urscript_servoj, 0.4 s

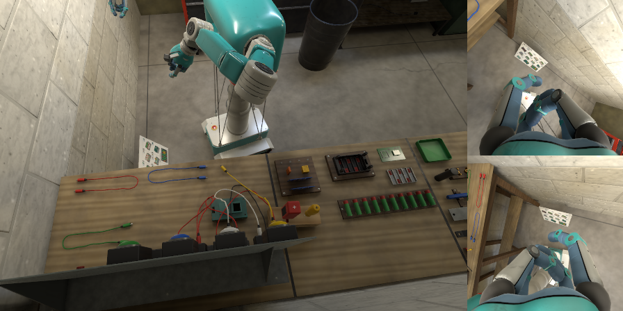R joints 53 62 -17 106 -95 88 2, 517 -278 1107, 43 42 -80, -57 -56 -60, 0, tips 0 22 80, 15 0 123, 0 -7 98, -15 0 123. L joints 121 84 -86 143 -90 67 71, 373 193 1149, 58 -19 -80, 76 -25 60, 0, tips 0 -22 80, 15 0 123, 0 8 98, -15 0 123. Torso joints 442. Base. Camera 400 916 1860, -16 -39 -91, -93 36 1
servoj([0.9337, 1.0792, -0.3045, 1.8442, -1.6660, 1.5346, 0.0264]) # right
rq_move(255) # right
set_thumb([0.000, 0.022, 0.080]) # right
set_index([0.015, 0.000, 0.123]) # right
set_middle([0.000, -0.007, 0.098]) # right
set_ring([-0.015, 0.000, 0.123]) # right
servoj([2.1203, 1.4611, -1.5087, 2.4876, -1.5678, 1.1616, 1.2403]) # left
rq_move(255) # left
set_thumb([0.000, -0.022, 0.080]) # left
set_index([0.015, 0.000, 0.123]) # left
set_middle([0.000, 0.008, 0.098]) # left
set_ring([-0.015, 0.000, 0.123]) # left
set_torso([0.442])
set_base([0.000, 0.000, 0.0000])

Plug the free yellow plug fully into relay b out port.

servoj([0.9356, 1.0771, -0.3054, 1.8416, -1.6625, 1.5354, 0.0185]) # right
set_thumb([0.000, 0.024, 0.085]) # right
set_middle([0.000, -0.017, 0.087]) # right
servoj([2.1188, 1.4670, -1.5088, 2.4894, -1.5676, 1.1602, 1.2365]) # left
set_thumb([0.000, -0.023, 0.085]) # left
set_middle([0.000, 0.016, 0.087]) # left
set_ring([-0.016, 0.000, 0.123]) # left
set_base([0.075, -0.001, 0.2976])
